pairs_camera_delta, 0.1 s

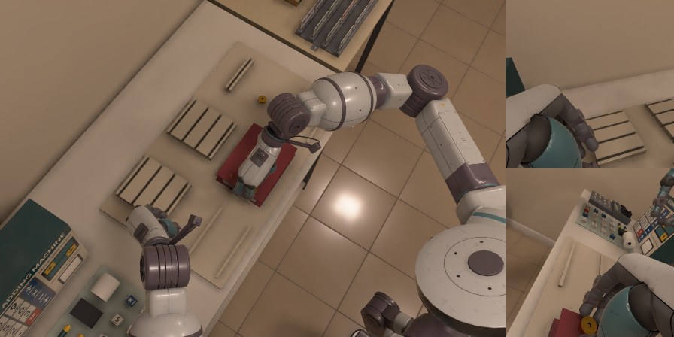R 3 48 1426, -9 41 91, -68 64 -35, 24, tips 21 36 153, 34 79 154, 9 80 154. L -202 126 1223, 23 6 97, 85 47 -23, 17, tips 21 -39 153, 30 -76 155, 6 -76 155. Base. Camera 1386, 9 -41 -91

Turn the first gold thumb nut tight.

R: position x=+0 y=+0 z=-1 rotation rx=+0.1 ry=-1.9 rz=-5.3 grip=-5 thumb thumb_x=+1 thumb_y=+6 thumb_z=-2 index index_x=-1 index_y=-2 index_z=+0 middle middle_x=+0 middle_y=-2 middle_z=-1 | L: position x=+0 y=+0 z=+0 rotation rx=-0.1 ry=+0.0 rz=+0.0 grip=-1 thumb thumb_x=+0 thumb_y=+0 thumb_z=+0 middle middle_x=+0 middle_y=+0 middle_z=+0 | base forward=+0 left=+0 turn_left=+0.0
